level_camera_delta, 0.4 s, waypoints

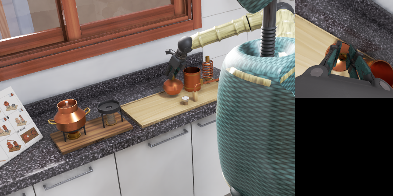R 59 826 1922, -37 85 38, 72 0 70, 23. Base. Camera 1896, -4 45 89, 100 9 0

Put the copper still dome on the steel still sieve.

R408397435500500500491 B500500500
